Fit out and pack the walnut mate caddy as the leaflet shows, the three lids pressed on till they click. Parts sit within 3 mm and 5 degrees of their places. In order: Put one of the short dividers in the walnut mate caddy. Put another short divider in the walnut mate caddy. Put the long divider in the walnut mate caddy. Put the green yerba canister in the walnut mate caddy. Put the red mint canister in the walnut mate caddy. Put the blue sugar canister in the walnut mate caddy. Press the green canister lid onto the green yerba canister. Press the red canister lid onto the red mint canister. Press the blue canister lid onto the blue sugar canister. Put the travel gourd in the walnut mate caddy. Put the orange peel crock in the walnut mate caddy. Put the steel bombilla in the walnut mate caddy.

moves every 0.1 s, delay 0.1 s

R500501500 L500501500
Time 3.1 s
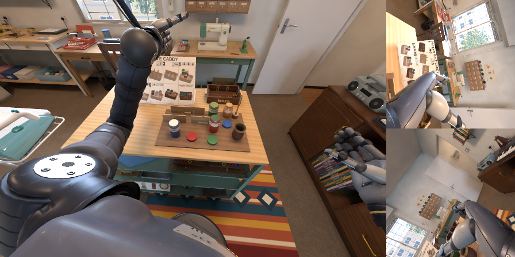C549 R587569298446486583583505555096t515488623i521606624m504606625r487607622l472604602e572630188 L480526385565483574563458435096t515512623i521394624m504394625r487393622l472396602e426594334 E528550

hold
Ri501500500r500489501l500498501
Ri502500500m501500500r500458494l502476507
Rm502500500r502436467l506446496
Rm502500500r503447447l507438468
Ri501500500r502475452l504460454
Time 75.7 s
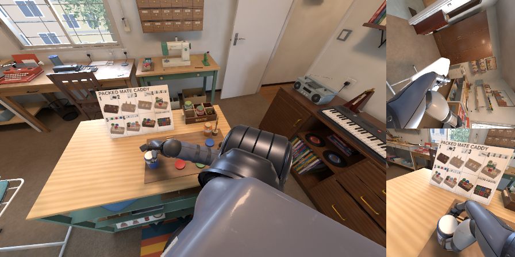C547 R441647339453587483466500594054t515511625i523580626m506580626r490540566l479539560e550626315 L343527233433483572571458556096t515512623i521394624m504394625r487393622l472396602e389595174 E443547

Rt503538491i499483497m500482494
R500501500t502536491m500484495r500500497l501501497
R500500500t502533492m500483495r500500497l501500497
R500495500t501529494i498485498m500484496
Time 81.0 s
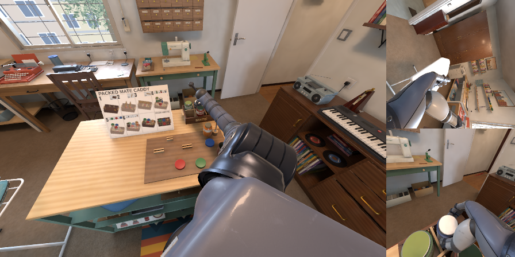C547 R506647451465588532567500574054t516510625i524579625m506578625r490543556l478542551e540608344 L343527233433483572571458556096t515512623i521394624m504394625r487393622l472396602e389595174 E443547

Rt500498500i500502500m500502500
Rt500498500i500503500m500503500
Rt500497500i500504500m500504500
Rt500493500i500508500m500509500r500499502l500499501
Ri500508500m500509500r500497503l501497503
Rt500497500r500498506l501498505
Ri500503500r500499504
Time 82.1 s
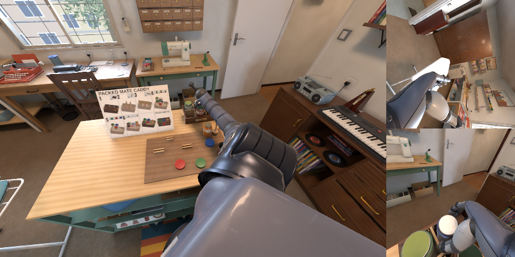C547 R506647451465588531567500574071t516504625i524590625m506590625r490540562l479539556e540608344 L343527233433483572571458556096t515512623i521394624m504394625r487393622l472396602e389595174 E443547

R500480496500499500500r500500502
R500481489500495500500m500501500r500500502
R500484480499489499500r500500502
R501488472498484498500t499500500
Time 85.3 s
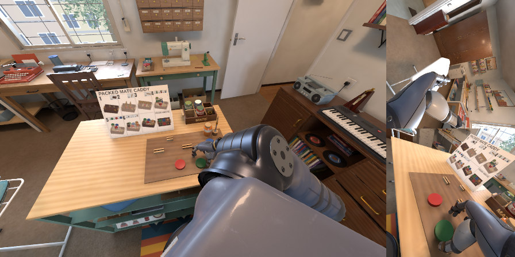C547 R506656340487598484421500562071t515504625i524590625m506590625r490540566l479539560e586607276 L343527233433483572571458556096t515512623i521394624m504394625r487393622l472396602e389595174 E443547

R500505500
R500511500
R500515501
R500516501t500503500i500496500m500496500
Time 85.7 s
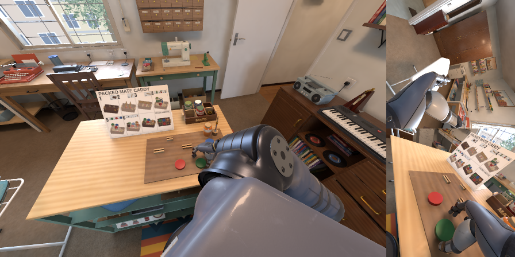C547 R506659340487598484421500562071t515504625i524590625m506590625r490540566l479539560e586607276 L343527233433483572571458556096t515512623i521394624m504394625r487393622l472396602e389595174 E443547

R500514500t500511500i500488500m500488500
R501510500i500488500m500488500
R500505500t500510500i500489500m500489500
Rt500498500i500501500
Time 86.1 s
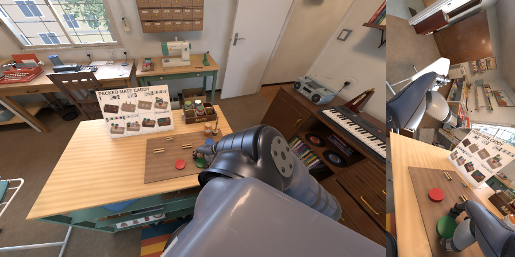C547 R506664340487598484421500562055t515511625i524581625m506581626r490540566l479539560e585609276 L343527233433483572571458556096t515512623i521394624m504394625r487393622l472396602e389595174 E443547

Rt501506500i499497500m500497499
Rt502522497i499490499m500492498r500500497l500500498
Rt503536492i498483497m499486495l501500497
Rt503538490i498482496m499484495r500500497
R500501500t503539489i498479495m499481494r500500497l501501497
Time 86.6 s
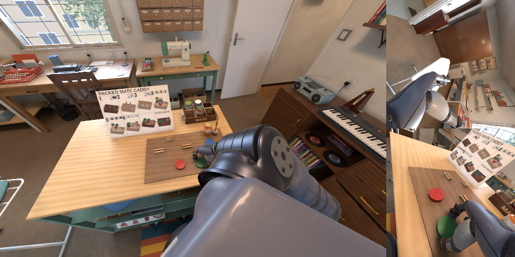C547 R506664340487598484421500562051t515513625i524579626m506578625r490540564l479539558e585609276 L343527233433483572571458556096t515512623i521394624m504394625r487393622l472396602e389595174 E443547

R500495500i498479496r500500497
R500487502t502537490l500500498
R498476512500505501500t502535490i498480496m501482495r500500497l500500498
R496468523500510501500t501532492i498482497m501484496l500500498
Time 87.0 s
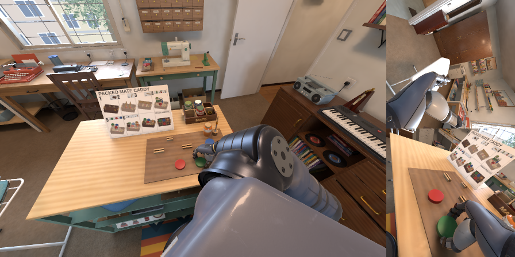C547 R506661340487598484421500562050t516513625i524579625m505578625r490540561l479540555e585608276 L343527233433483572571458556096t515512623i521394624m504394625r487393622l472396602e389595174 E443547

R494468533500514500500t501529494i498484498m501485497r500501497l500501498
R493471542500517499500t501527495i498485498m500486497l500501498
R492475547500519499500t501525496i498486498m500487497l500501498
R492478549500519500500t501523496m500488497r499501499
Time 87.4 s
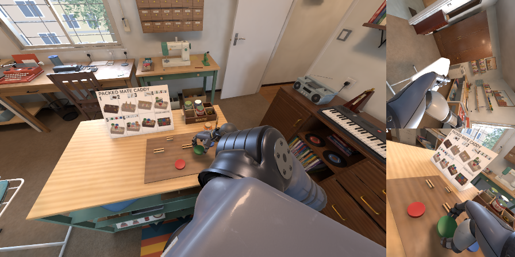C547 R503647354484598487436500576051t514513624i524579626m506578626r490541558l479541553e582612285 L343527233433483572571458556096t515512623i521394624m504394625r487393622l472396602e389595174 E443547

R491481550501518500500i499488498r499501499l500501499
R491483551501518499500t502525496i499487498
R491485551500519499500t503529494i498485497m500486496r500501499
R491487552500519500500t503532493i498484497m499484495
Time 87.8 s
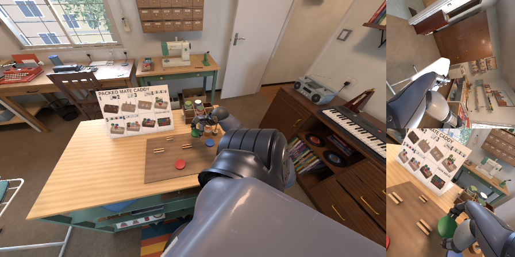C547 R499638376481598492460500591051t514512624i524579625m507578626r490542557l478542551e572618304 L343527233433483572571458556096t515512623i521394624m504394625r487393622l472396602e389595174 E443547

R490489552501518500500t503533493i498483497r500501499
R490489552501518500500
R491491552500519499500t503533492
R491493552500519499500
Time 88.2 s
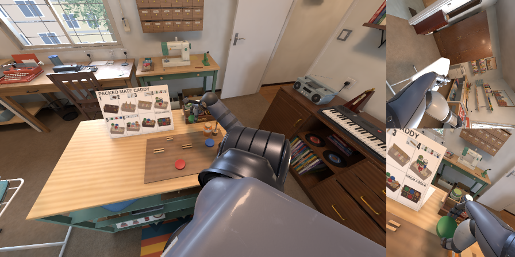C547 R495632400479598497487500599050t514512624i524578625m506577625r490543556l478542551e560617322 L343527233433483572571458556096t515512623i521394624m504394625r487393622l472396602e389595174 E443547

R490494551501518500500t503532493i498484497m500485496
R490496550501518500500
R491498549501519499500t503530494m500486496
R491500549501519499500t503529494i498485497
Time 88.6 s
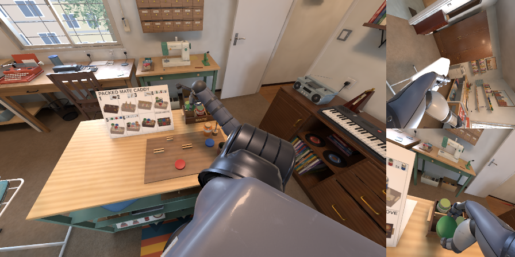C547 R491629423480598502516501599050t514512624i524578625m506577625r490543556l478542551e545612338 L343527233433483572571458556096t515512623i521394624m504394625r487393622l472396602e389595174 E443547

R490505545500518500500t503528495i498486498m501487497
R491509540500517500500
R493513530501513499500t502527495
R495516518501508499500
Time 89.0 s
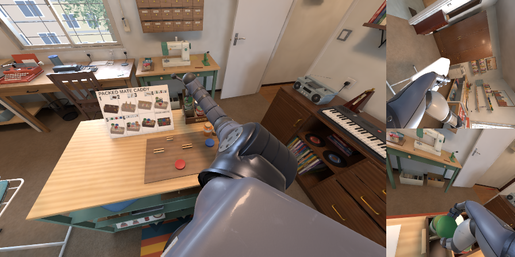C547 R488630443482598507543502590051t515512624i524578625m506578625r490543556l478542551e527604350 L343527233433483572571458556096t515512623i521394624m504394625r487393622l472396602e389595174 E443547

R497517508
R498516502501501500500
R499511500t502529494
hold
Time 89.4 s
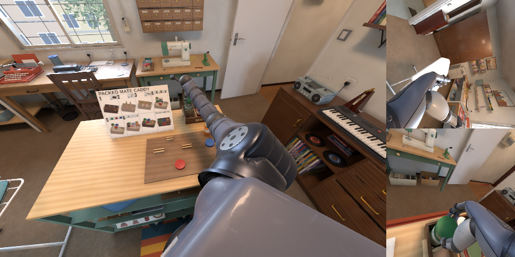C547 R487636448483598509550501587051t515512624i524578625m507578625r490543556l478542551e521602351 L343527233433483572571458556096t515512623i521394624m504394625r487393622l472396602e389595174 E443547

hold
hold
R500504499
R501507499500500499500
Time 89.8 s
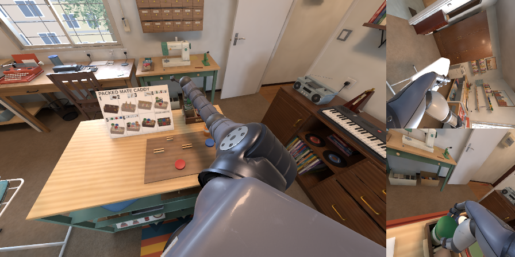C547 R487637448483598509550500587051t515512624i524579626m507578625r490543556l478542551e521602351 L343527233433483572571458556096t515512623i521394624m504394625r487393622l472396602e389595174 E443547

R501509499
R500508499
R500507500
R500506500
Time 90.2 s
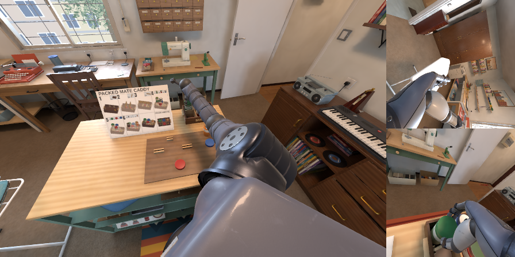C547 R487640448484598509550500587051t515512624i524579626m507578625r490543556l478542551e521603350 L343527233433483572571458556096t515512623i521394624m504394625r487393622l472396602e389595174 E443547

R500508500
R500510500
R500510500
R500513500
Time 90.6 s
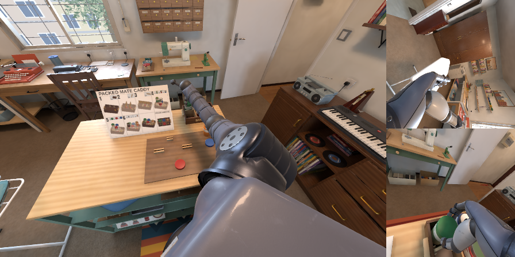C547 R487642448484598510550499587051t515512624i524579625m507578625r490543556l478542551e521603351 L343527233433483572571458556096t515512623i521394624m504394625r487393622l472396602e389595175 E443547

R500513500
Rt503529494i498484497
hold
hold
R500506500
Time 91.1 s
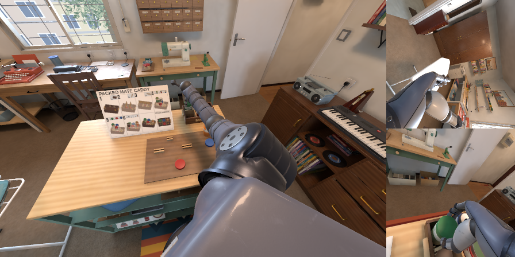C547 R487643449484598511550499587051t515512624i524578625m507577625r490543556l478542551e520604351 L343527233433482572571458556096t515512623i521394624m504394625r487393622l472396602e389595175 E443547

R499502499500500500500t502523496i498488498m499489497
R499502500t500508500i499496500m500496500
Rt500499500i500501500m500501500
R500502499t500498500i500502500m501502500
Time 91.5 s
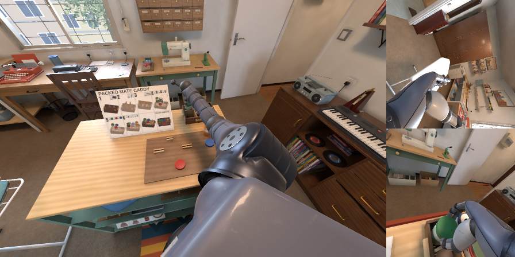C547 R487642448483598511550499587052t515511624i524579625m506578625r490543556l478542551e521604350 L343527233433483572571458556096t515512623i521394624m504394625r487393622l472396602e389595174 E443547

Rt500497500i500503500m500504500
Rt500496500i500504500m500504500
Rt500493500i500510500m500511500r500500503l501498503
Rt500495500i500508500m500508500r500499504l500499503
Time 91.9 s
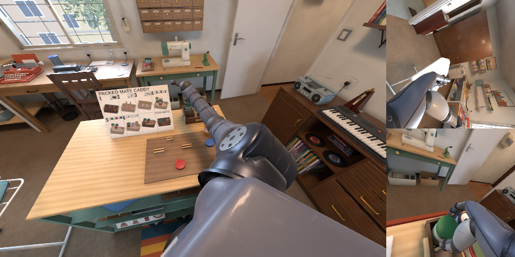C547 R487643448484598511550499587058t515508624i524582625m507581625r490543556l478542551e521604350 L343527233433483572571458556096t515512623i521394624m504394625r487393622l472396602e389595174 E443547

Rt500497500r500498507l501498505
Ri499501500r500499504l500499503
R500500500t500501500r500501504
R500495500r500500502l500500502
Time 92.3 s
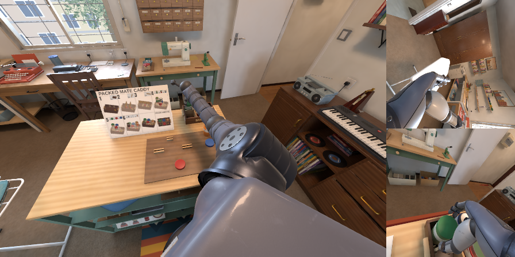C547 R487643448484598511550499587071t515503624i524590625m507589625r490541562l479540556e521604350 L343527233433483572571458556096t515512623i521394624m504394625r487393622l472396602e389595174 E443547

R500489500500499500500r500500502
R500485495500497500500
R499484489500495500500t500499500m500501500r500500502l500500502
R499486478500490500500r500499501
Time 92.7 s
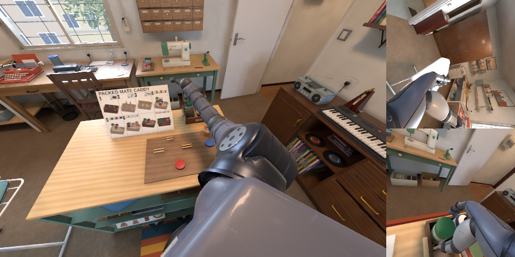C547 R487637446483598510547499588070t515504624i524590626m507589625r490541564l478540558e523604350 L343527233433483572571458556096t515512623i521394624m504394625r487393622l472396602e389595174 E443547

R498488468500485500500r500499501
R497492461500483500500r500499501l501499501
R497495457499482501500e535511483
R496498455499482501500
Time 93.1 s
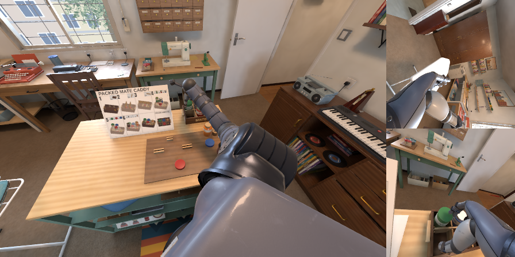C547 R486632434482598508530498595071t515503624i524590626m507590625r490540566l478539559e534609344 L343527233433483572571458556096t515512623i521394624m504394625r487393622l472396602e389595174 E443547

R496499454499482500500
R496501452499482500500
R496502452499482500500
R496504452499481500500
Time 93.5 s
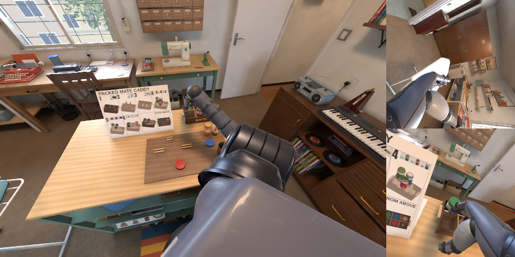C547 R484631411480598501500498600072t515503624i523590626m507590625r490540566l479539560e548614335 L343527233433483572571458556096t515512623i521394624m504394625r487393622l472396602e389595174 E443547

R495505452499481501500
R495507451499482501500
R496508451499482500500
R496508451499482500500
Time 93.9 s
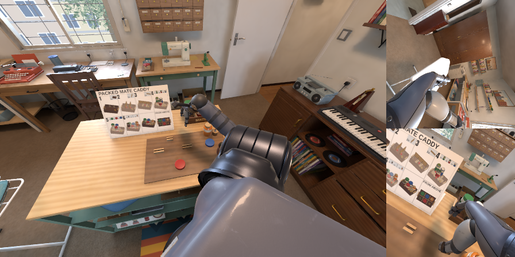C547 R482633389481598496472499596072t515503624i523590626m507590625r490540566l479539560e558617325 L343527233433483572571458556096t515512623i521394624m504394625r487393622l472396602e389595174 E443547

R495510452499482500500e521498480
R495511452499482500500
R496513453499482500500
R496515454499482501500
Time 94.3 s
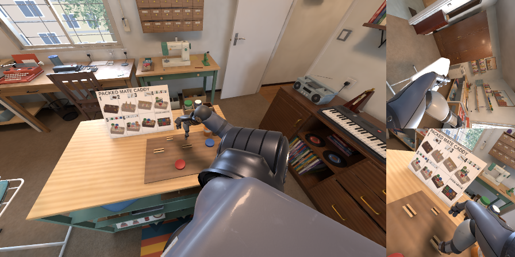C547 R480636370483598491450499587072t515503624i523590626m507590625r490540566l479539560e566617315 L343527233433483572571458556096t515512623i521394624m504394625r487393622l472396602e389595174 E443547

R495517454499482501500
R495519456499482500500
R496522459499482500500
R497527465499484500500
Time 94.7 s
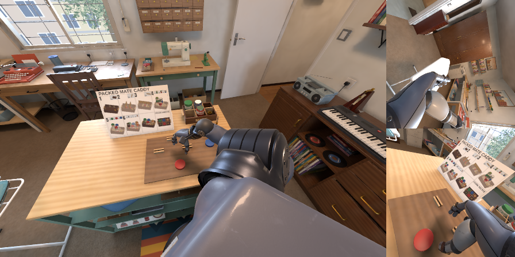C547 R478643350486598486428500570072t515503624i523590626m507590625r490540566l479539560e573616306 L343527233433483572571458556096t515512623i521394624m504394625r487393622l472396602e389595174 E443547

R498529473500487500500
R499524485500492500500
R499517494
R500510498
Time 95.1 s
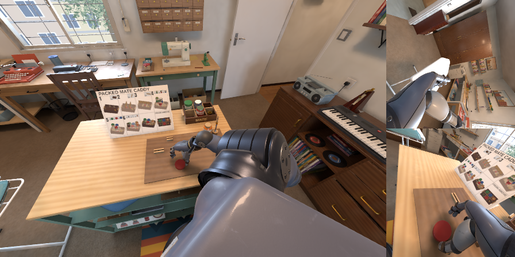C547 R478655338489598483416500554072t515503624i523590626m507590625r490540566l479539560e577614302 L343527233433483572571458556096t515512623i521394624m504394625r487393622l472396602e389595174 E443547

hold
R500501500
hold
hold
R499506501
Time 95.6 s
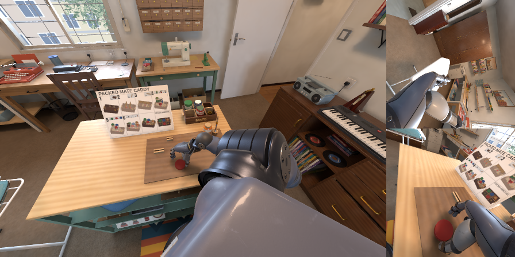C547 R478656338489598483416500554072t515503624i523590626m507590625r490540566l479539560e577615301 L343527233433483572571458556096t515512623i521394624m504394625r487393622l472396602e389595174 E443547

R499511501
R500515500
R500517500500500501500t500504500i500497500m500496500
R500514500t500512500i500489500m500488500
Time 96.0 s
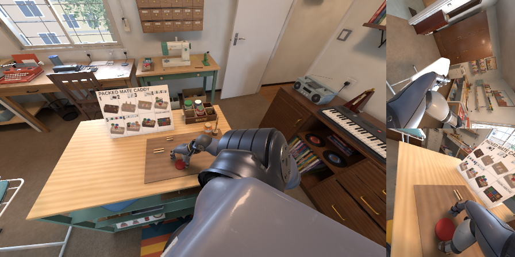C547 R477661338489598483416500554071t515503624i523590626m507590625r490540566l479539560e576615300 L343527233433483572571458556096t515512623i521394624m504394625r487393622l472396602e389595174 E443547

R500510500t500512500i500489500
Rt500511500i500489500m500489500
Rt500505500i500498500m499498500r500500499
R500502500t501520497i499493499m499492498r500500497l500500498
Rt502534492i499486498m499486496l501500497
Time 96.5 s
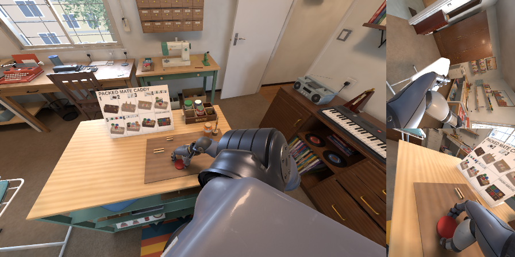C547 R477664338488598483416499554053t515512625i524580626m506580626r490540565l479539559e576616299 L343527233433483572571458556096t515512623i521394624m504394625r487393622l472396602e389595174 E443547

Rt503537491i498484497m500484495r500500497
Rt503538489i498480496m500480494r500500497l501501497
R500501500i498479496r500500497
R500496500r500500497l500500498
R501489502500501500500t502536490i498480497r500500497l500500498
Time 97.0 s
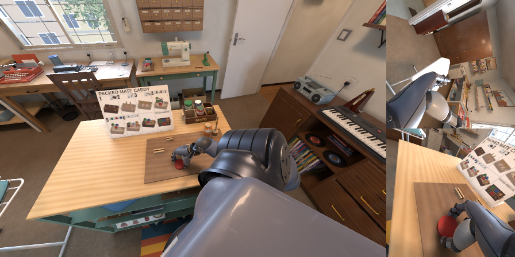C547 R477664338488598482416500554050t515514624i524580625m506579625r490540561l479540555e576616299 L343527233433483572571458556096t515512623i521394624m504394625r487393622l472396602e389595174 E443547

R503479508500505500500t502534491i498482497m500482495l500500498
R505472515500509500500t502531492i498483497m500483496r500501497l500501498
R507472522500513500500t502529493i498485497m500485496l500501498
R509475528500517500500t502527495i498486498m500486497
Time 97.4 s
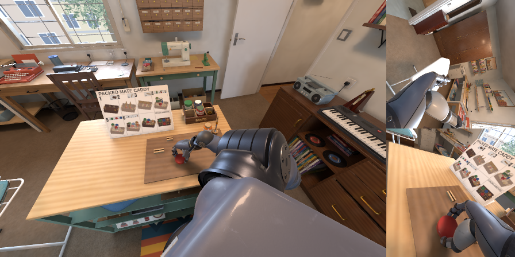C547 R479654343486598484422499562051t515514624i524580625m506579625r490540558l479540553e576615300 L343527233433483572571458556096t515512623i521394624m504394625r487393622l472396602e389595174 E443547

R510478531500518499500t502526495i498487498r499501499l500501499
R511481532500518499500t502525495m500487497l500501499
R511483534500517500500r500501499
R512485534500517500500t502528494m500486497r500502499l500501499
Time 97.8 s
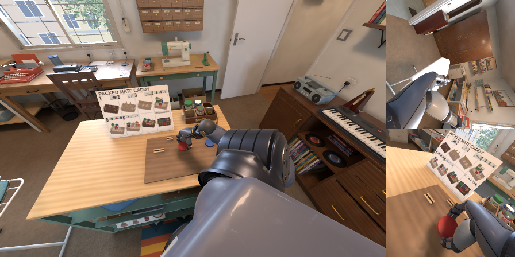C547 R483644356483598488442500581051t515513624i524580625m506579625r490541557l478541551e573617302 L343527233433483572571458556096t515512623i521394624m504394625r487393622l472396602e389595174 E443547

R512487535501518499500t503531493i498484498m500484496
R512488535501518499500t503533492
R512489536500518500500i498483497
R512489536500518500500t503532492
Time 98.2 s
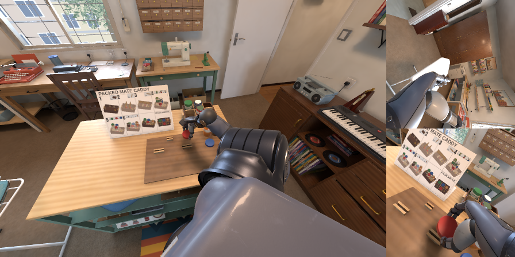C547 R488638370481598492462500593051t515514624i524580625m507579625r490543556l478542551e568619307 L343527233433483572571458556096t515512623i521394624m504394625r487393622l472396602e389595174 E443547

R512490536501517499500
R512491536501517499500
R512493536500518499500
R512494536500518499500t503531493i498484498
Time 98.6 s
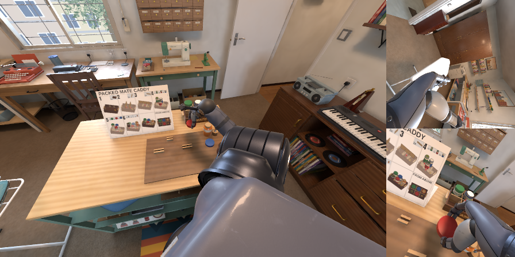C547 R494633388480598499492500600051t515514624i524579625m507579625r490543556l478542551e562620315 L343527233433483572571458556096t515512623i521394624m504394625r487393622l472396602e389595174 E443547

R512494535501518500500
R512495535501518500500
R511496535500517499500t502529493i498485497m499485496
R511496535500517499500t502529494
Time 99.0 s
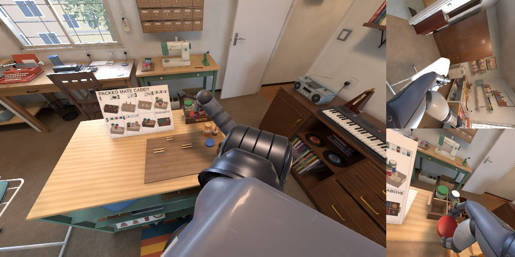C547 R499630404480598504519500598051t516514624i524580626m507579625r490543556l478542551e555619323 L343527233433483572571458556096t515512623i521394624m504394625r487393622l472396602e389595174 E443547

R511498535501518499500
R511499534501518499500i499485498e486490522
R511501532501518500500
R511502531500518500500
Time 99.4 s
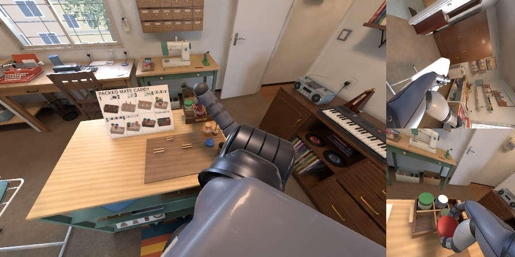C547 R503629418483598508541500591051t515514624i523580625m506579625r490543556l478542551e548616333 L343527233433483572571458556096t515512623i521394624m504394625r487393622l472396602e389595174 E443547

R509505528500516500500
R507508524501515499500
R505512518501511499500
R503514511500507500500
